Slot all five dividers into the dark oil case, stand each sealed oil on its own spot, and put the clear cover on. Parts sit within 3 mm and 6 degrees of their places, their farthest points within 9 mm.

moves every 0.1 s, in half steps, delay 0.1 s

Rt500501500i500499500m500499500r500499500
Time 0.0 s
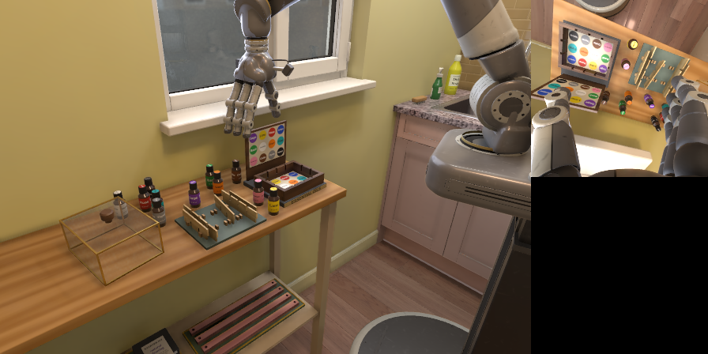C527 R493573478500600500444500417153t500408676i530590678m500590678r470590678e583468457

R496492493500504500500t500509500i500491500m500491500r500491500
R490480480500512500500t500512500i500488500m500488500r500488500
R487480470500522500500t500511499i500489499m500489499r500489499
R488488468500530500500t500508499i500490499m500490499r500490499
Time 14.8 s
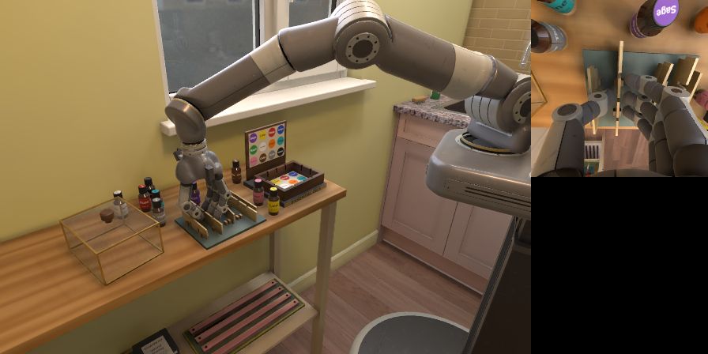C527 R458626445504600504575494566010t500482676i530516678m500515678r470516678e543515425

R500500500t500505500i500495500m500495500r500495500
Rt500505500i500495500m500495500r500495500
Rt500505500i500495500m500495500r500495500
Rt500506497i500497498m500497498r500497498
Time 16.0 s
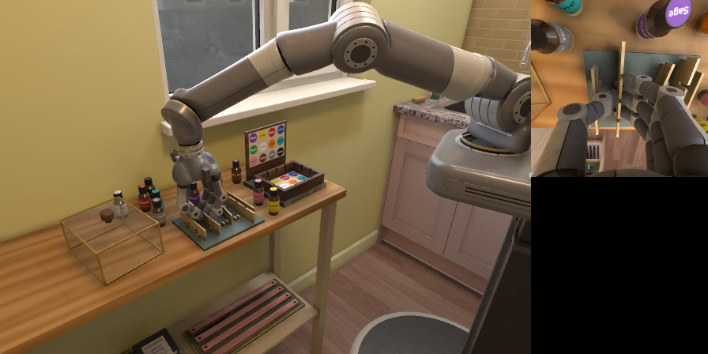C527 R456626444504600504575494566000t500489675i530510678m500510677r470510677e542517425

hold
hold
R500500500
hold
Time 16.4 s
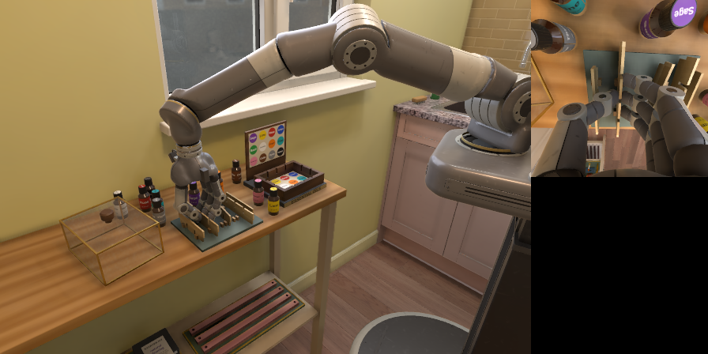C527 R455626443504600504575494566000t500489675i530510678m500510677r470510677e542518424

hold
hold
hold
hold
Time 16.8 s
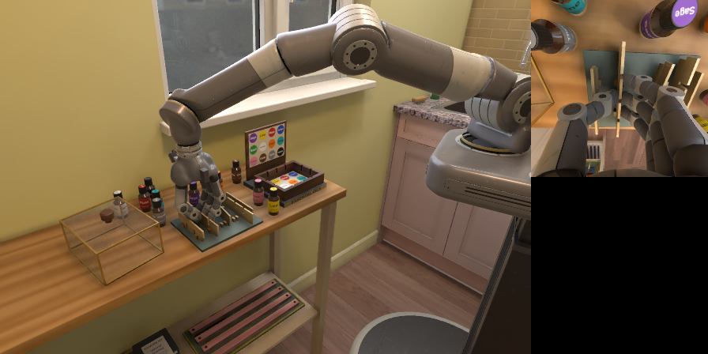C527 R455626443504600504575494566000t500489675i530510678m500510677r470510677e542518424

hold
hold
hold
hold
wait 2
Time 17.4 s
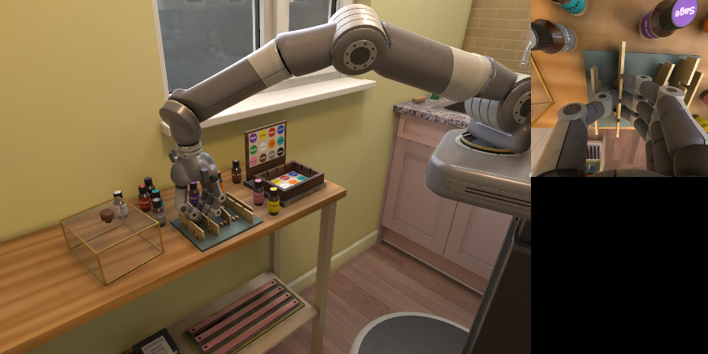C527 R455626443504600504575494566000t500489675i530510678m500510677r470510677e542518424

R500480500
R501456502502498499500
R506436506500490500500
R513430511500480500500
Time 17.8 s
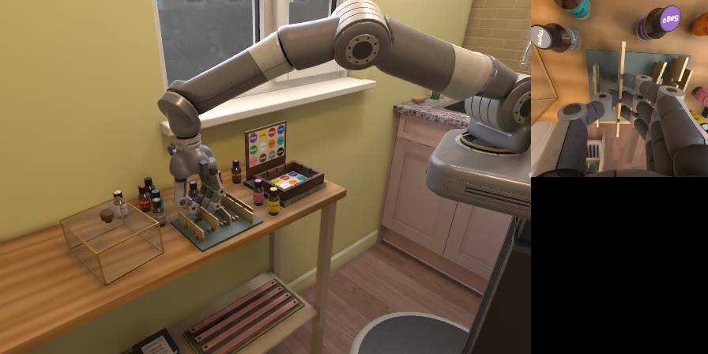C527 R455620443504600504574494567000t500489675i530510678m500510677r470510677e543516424

R523432523500472500500
R532444530500466500500
R539458538500464500500
R543468542499466498500
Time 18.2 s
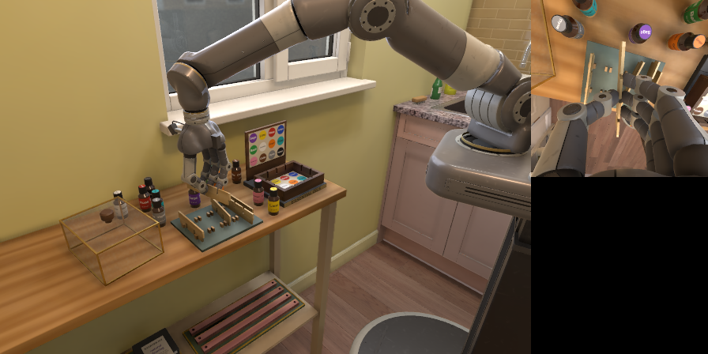C527 R460607448503600505560495580000t500489675i530510678m500510677r470510677e549503426

R546476547499466498500
R547482549497464499500
R550488549497464499500
R550492549500466500500
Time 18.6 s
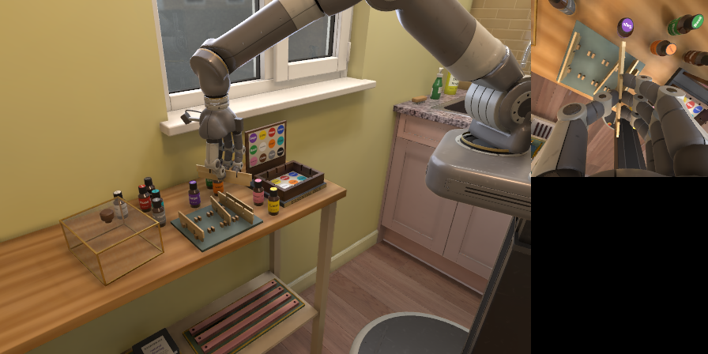C527 R470602458501600504535496593000t500489675i530510678m500510677r470510677e556491432

R549494548500466500500
R549496548499466498500
R550498549499464498500
R550500549500464500500
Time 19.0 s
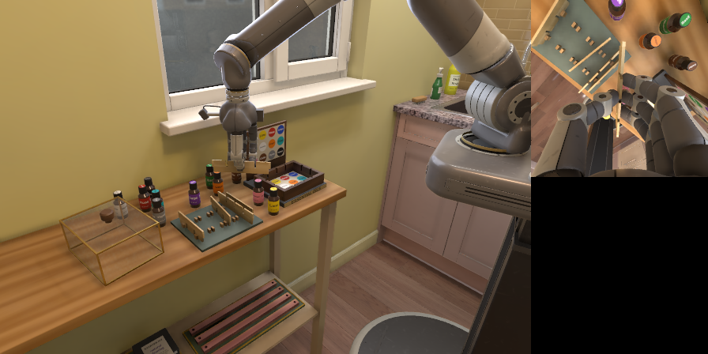C527 R483601470500600504506496600000t500489675i530510678m500510677r470510677e563482439

R550500549500466500500
R550500549499466498500
R548500550499466498500
R548500550499466498500
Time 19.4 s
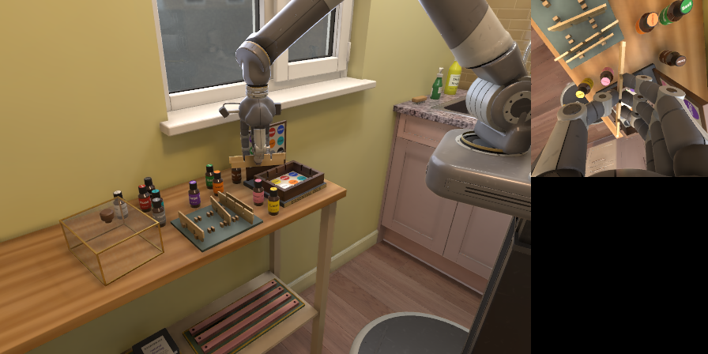C527 R494601481499600503478497598000t500489675i530510678m500510677r470510677e569477446

R550500549499466498500
R549504548499464498500
R549512548499464498500
R546520547499466498500
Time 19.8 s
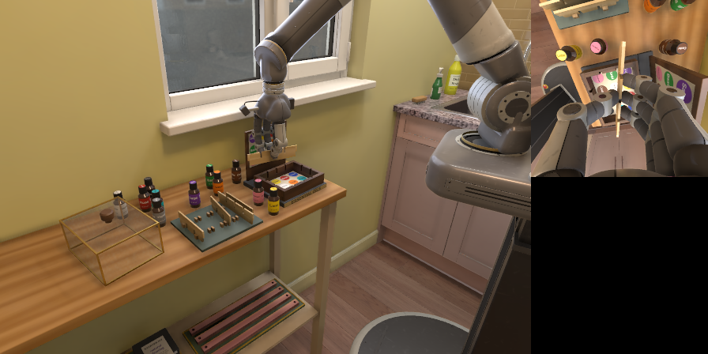C527 R505601491499600502452498588000t500489675i530510678m500510677r470510677e575473453

R541532541500468500500
R533542532500474500500
R519542521499484498500
R507534508500492500500
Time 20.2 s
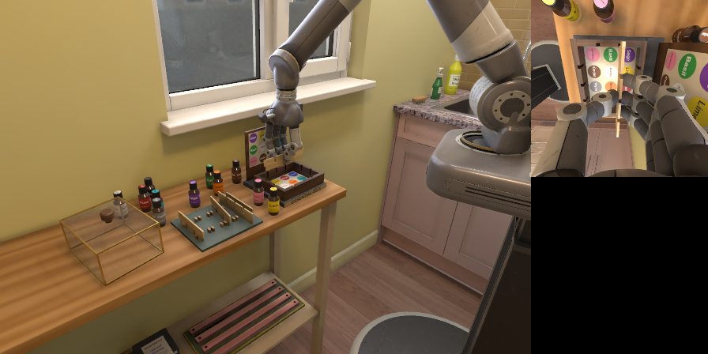C527 R513609500499600501434498575000t500489675i530510678m500510677r470510677e577473461

R501520502
hold
hold
hold
R500500500
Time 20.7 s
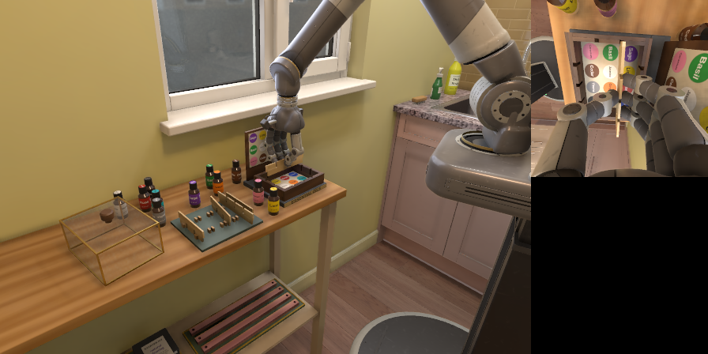C527 R514613500499600501433498574000t500489675i530510678m500510677r470510677e575475462

R500504500502502499500
R501512497504502495500
R498516497504500495500
R499516498502500496500
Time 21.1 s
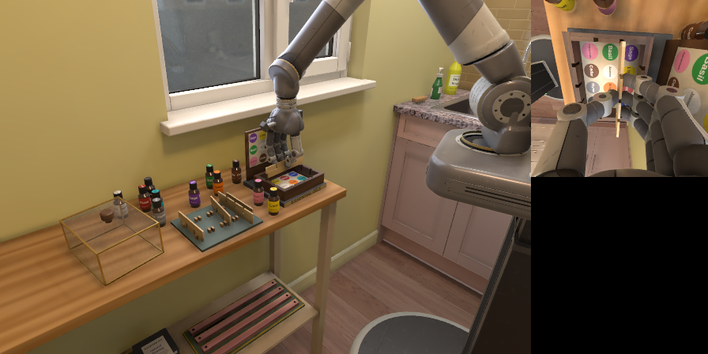C527 R514614500501600503433498574000t500489675i530510678m500510677r470510677e574476462

R500512500
R499506498
R499504498499500503500
R500508500496500505500
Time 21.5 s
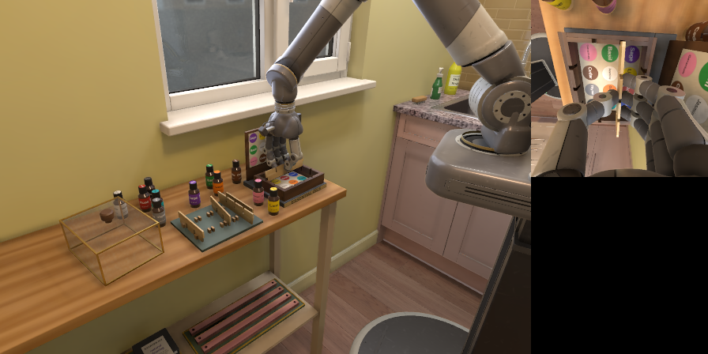C527 R513617500502600504433499574000t500489675i530510678m500510677r470510677e572477461

R502512503494500506500
R500514504
R501510502
R500506500
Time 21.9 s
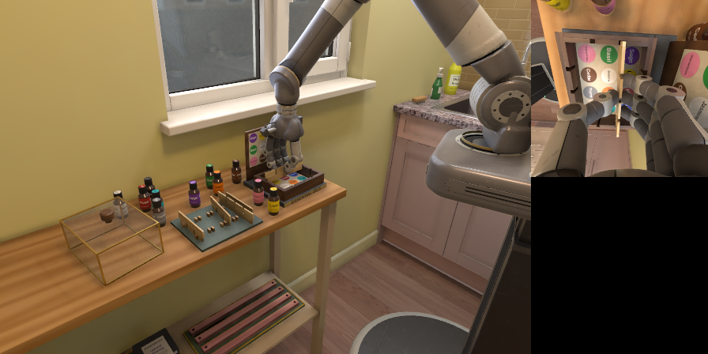C527 R513619500499600501433498574000t500489675i530510678m500510677r470510677e572478464

hold
hold
hold
R502502499501498502500
R502506499502498503500
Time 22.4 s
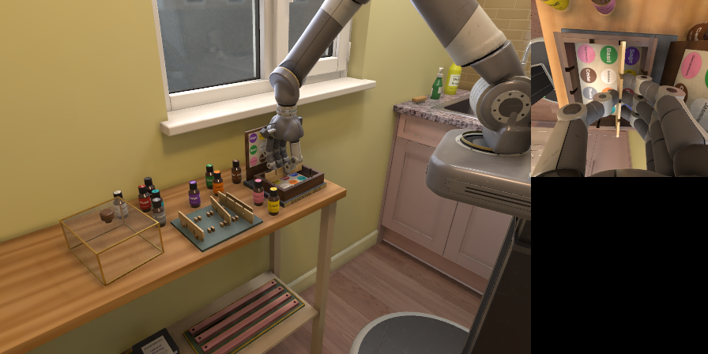C527 R513619500499600501433498574000t500489675i530510678m500510677r470510677e572478464

R502516499504500502500
R502524499505500504500
R502528499505500504500
R502524499505500504500
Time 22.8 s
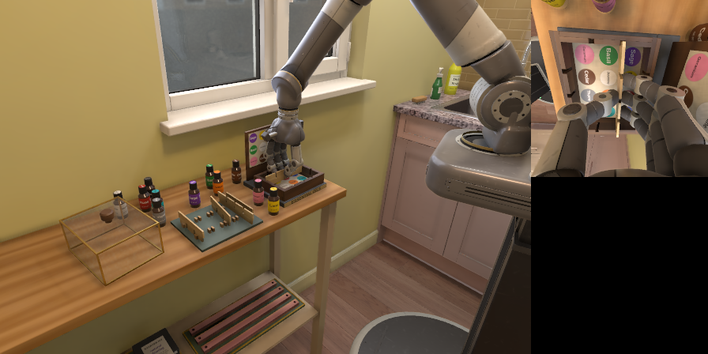C527 R514622500497600503433495574000t500489675i530510678m500510677r470510677e571478464

R502514499
hold
R500508500
hold
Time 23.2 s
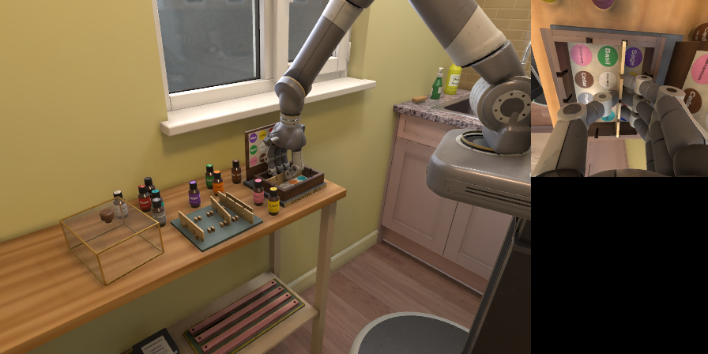C527 R514625500494600506433491574000t500489675i530510677m500510677r470510677e570479463

Rt500513494i500493497m500493497r500494498
R500504500t500504498i500498499m500497499r500498499
R500500500t500499500i500501500m500501500r500501500
Rt500498500i500502500m500502500r500502500
Rt500497500i500503500m500503500r500503500
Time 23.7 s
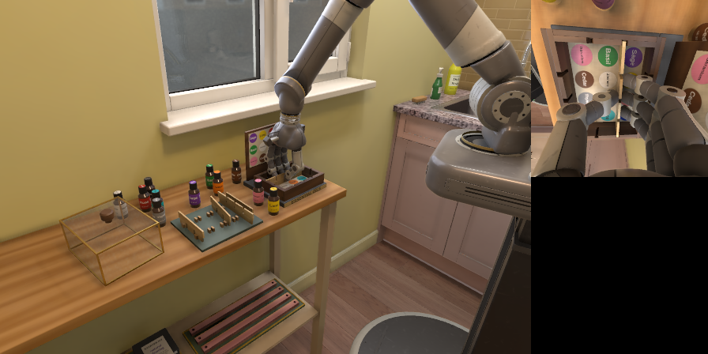C527 R514625500494600506433492574001t500487675i530511678m500511678r470510678e570479463

hold
Rr500503500
Ri500503500m500502500
Rr500503500
R497498502m500502500
R498480504r500503500
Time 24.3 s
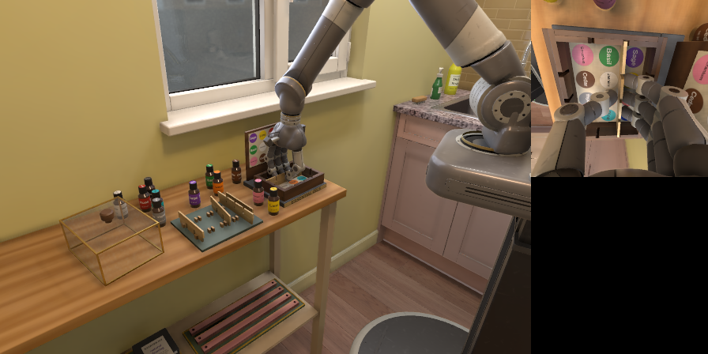C527 R514625499494600506433491574005t500485675i530513677m500513677r470512677e570479463

R497458502i500503500
R496440493500490500500i500501500
R494432485499478498500t500499500
R489440474499470498500i500500501r500500501
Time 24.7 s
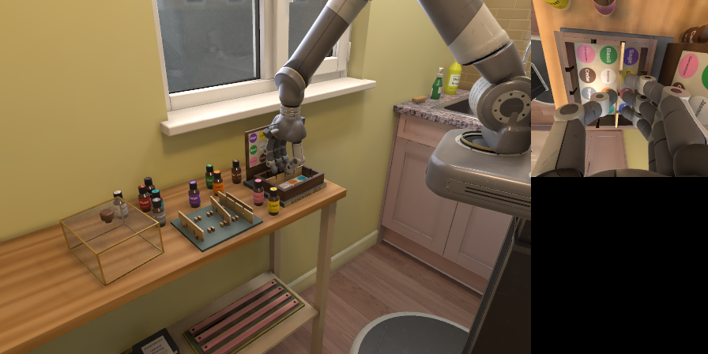C527 R513617499494600506431491571007t500485675i530515677m500514677r470515677e575475461

R486456464499466498500t500498501
R483468456499464498500m500501501
R479476452499462498500
R478482450498462497500
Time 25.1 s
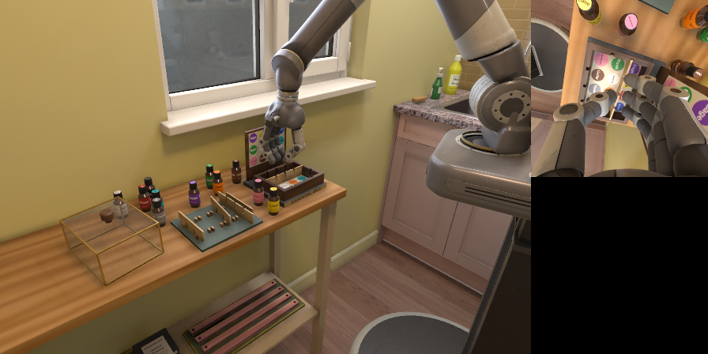C527 R510606491493600504415492552008t500483676i530516678m500515678r470515678e581470459

R477486449499464498500
R477492446499464498500
R479494445499464498500
R477498446499464498500
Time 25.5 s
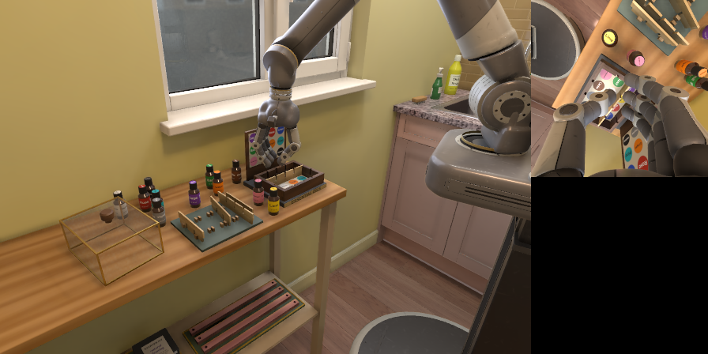C527 R505603480494600502403494525010t500483676i530516678m500516678r470515678e581469457

R477500446499464498500
R477500446499464498500
R476502444500464500500
R477504446500464500500
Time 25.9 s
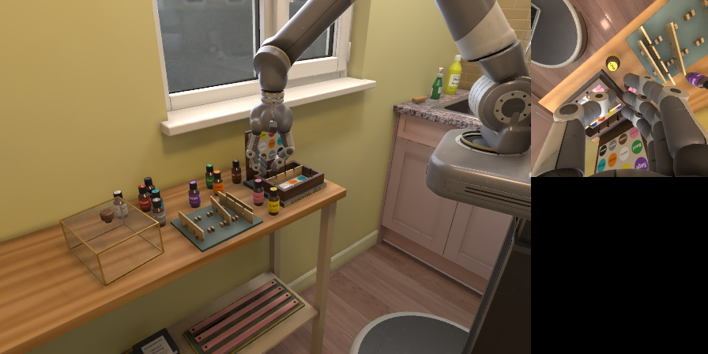C527 R500602468496600500400496497010t500483676i530515678m500516678r470515678e579471455

R478508448499464498500
R477510446499464498500
R478516448502464499500
R478522450502464499500
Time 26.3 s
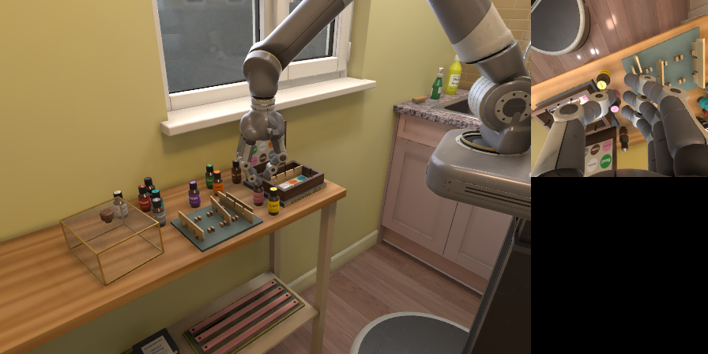C527 R495604456497600499405497469010t500483676i530515678m500516678r470515678e574473453

R481528453499464498500
R484538461500464500500
R486546469500466500500
R490544480500476500500
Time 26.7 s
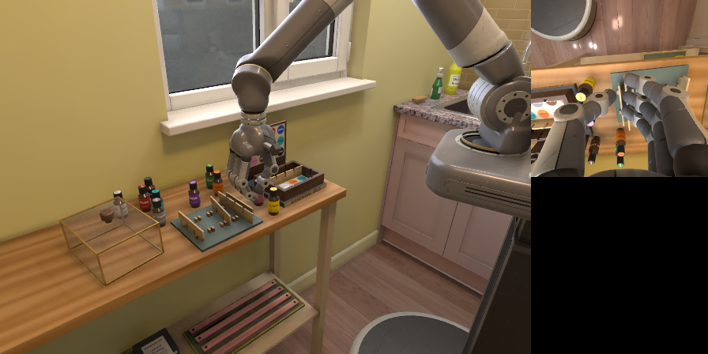C527 R491611445498600499417498444010t500483676i530516678m500516678r470515678e568478452

R497538490500488500500
R501524497
R502508499501498502500
hold
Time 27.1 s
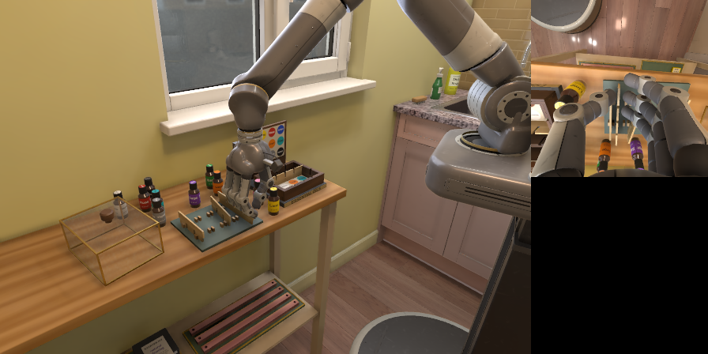C527 R489619443499600499425499434010t500483676i530516678m500516678r470515678e563483452

hold
R498514501
R498528501
R500534500
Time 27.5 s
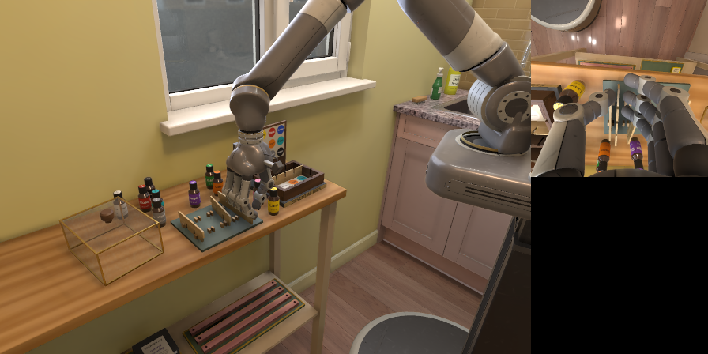C527 R489619442498600499425498434010t500483676i530516678m500516678r470515678e562484452

R501530502
R501518502
hold
hold
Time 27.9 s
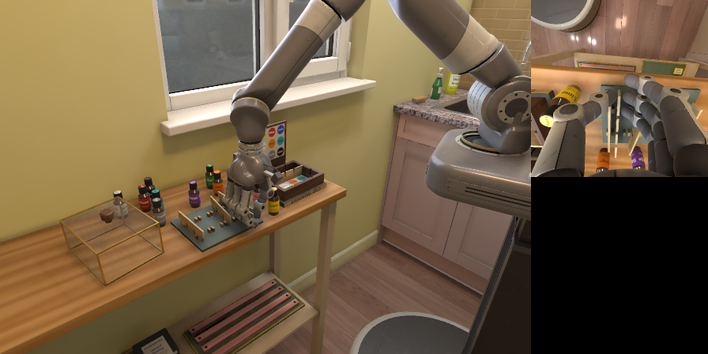C527 R489626443499600499425498434010t500483676i530516678m500516678r470515678e559487452

hold
hold
Rt500504500m500490497
hold
Rm500492497
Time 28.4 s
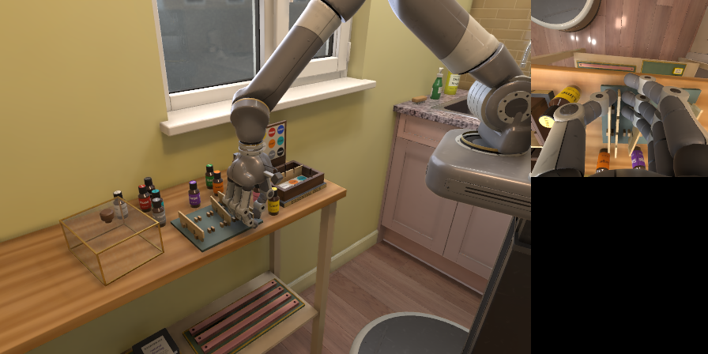C527 R489626443498600499425498434004t500484676i530516678m500511677r470515678e559487452

Rt500504500m500495498
Rt500506499m500492497
Rt500507498m500490495
Rt500508497m500489495
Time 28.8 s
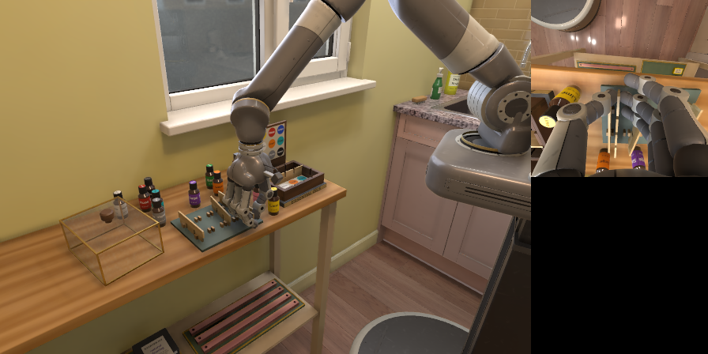C527 R489626443498600499425498434000t500486677i530516678m500509677r470515678e559487452

Rt500509496
Rt500509495
hold
hold
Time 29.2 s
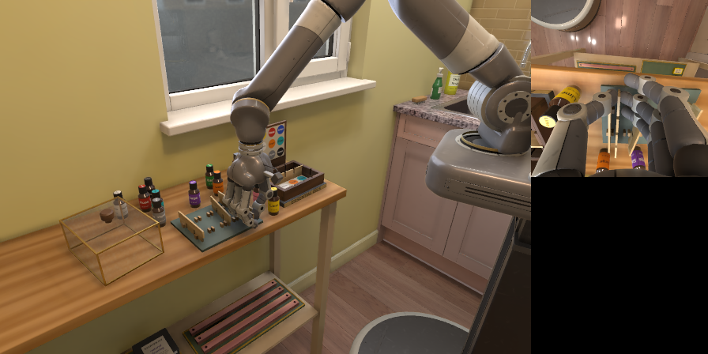C527 R489626443498600499425498434000t500487676i530516678m500509677r470515678e559487452

hold
R500478500
R500456500
R498444497
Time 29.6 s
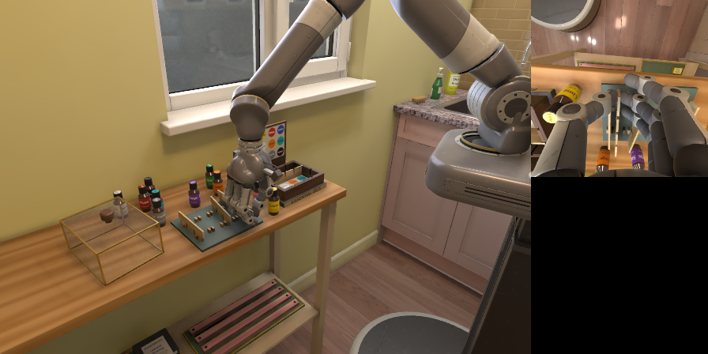C527 R489623443498600499425498434000t500487676i530515678m500509676r470515678e560486452

R489444490
R470458476
R455478464501500502500
R449496461503500501500
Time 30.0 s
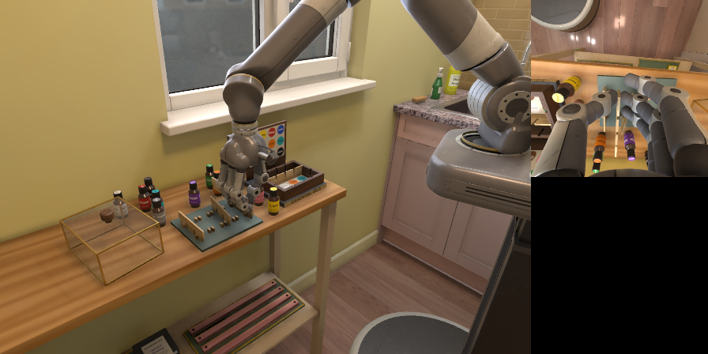C527 R485612439498600499425498434000t500487676i530515678m500509676r470515678e564482451

R448504459503500501500
R453518463
R461532470502500503500
R478546483
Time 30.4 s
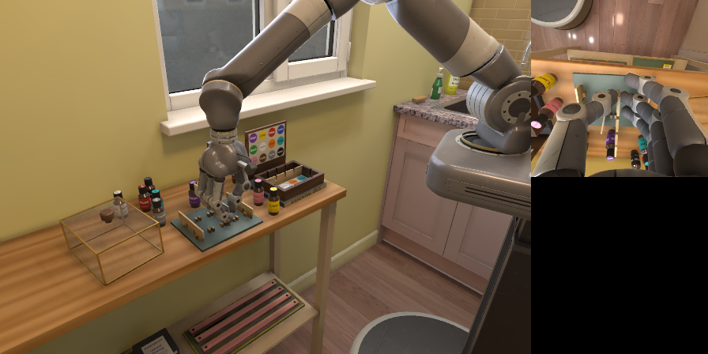C527 R474615431498600501425499434000t500487676i530515678m500509676r470515678e557489445

R493552497
R499542503
R501526502
R502512499
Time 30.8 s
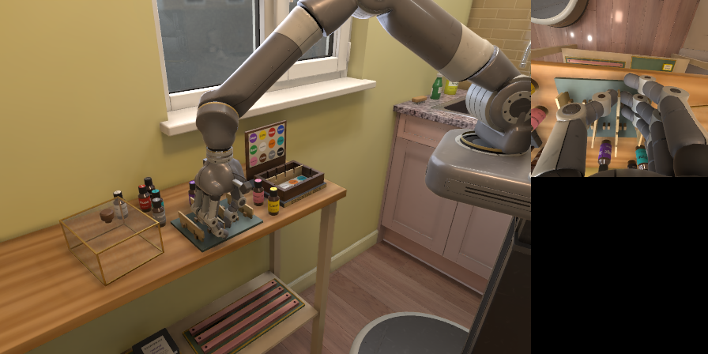C527 R472625429497600502425499434000t500487676i530515678m500509676r470515678e552496444

hold
hold
hold
R500502500498500501500
R501504502
